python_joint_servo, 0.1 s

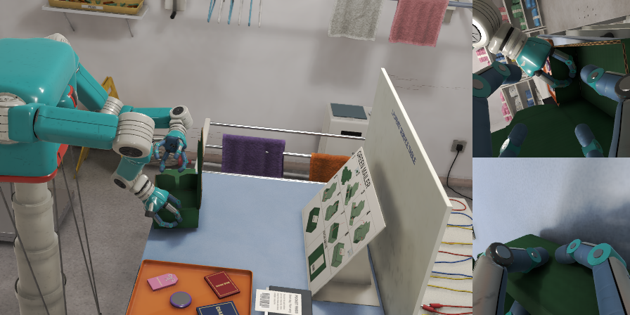R joints 91 26 -125 111 24 -70 4, 469 -133 36, 72 -3 -70, -47 72 -51, 10, tips 0 -13 120, 14 0 120, 0 11 119, -11 0 121. L joints 27 19 -18 85 95 -81 -37, 432 55 126, -15 -94 -31, -51 34 -79, 73, tips 0 43 123, 43 0 124, 0 -43 123, -44 0 124. Torso joints 560. Base. Camera 481 -1591 1087, 9 87 -49, 99 -5 9
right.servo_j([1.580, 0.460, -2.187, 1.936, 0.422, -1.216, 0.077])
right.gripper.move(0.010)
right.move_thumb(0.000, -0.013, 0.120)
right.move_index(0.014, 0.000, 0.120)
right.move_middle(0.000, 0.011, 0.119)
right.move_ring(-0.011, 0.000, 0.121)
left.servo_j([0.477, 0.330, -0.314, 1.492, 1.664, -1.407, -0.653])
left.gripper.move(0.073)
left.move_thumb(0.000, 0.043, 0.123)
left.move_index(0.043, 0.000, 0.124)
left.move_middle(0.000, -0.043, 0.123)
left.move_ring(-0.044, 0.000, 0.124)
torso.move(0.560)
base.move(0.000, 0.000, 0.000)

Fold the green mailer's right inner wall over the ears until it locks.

right.servo_j([1.563, 0.445, -2.186, 1.938, 0.424, -1.249, 0.091])
right.gripper.move(0.000)
right.move_thumb(0.000, 0.000, 0.112)
right.move_index(-0.009, 0.000, 0.105)
right.move_middle(0.000, -0.009, 0.105)
right.move_ring(0.011, 0.000, 0.104)
left.servo_j([0.522, 0.344, -0.342, 1.487, 1.645, -1.441, -0.675])
left.gripper.move(0.074)
left.move_index(0.044, 0.000, 0.124)
left.move_middle(0.000, -0.044, 0.123)
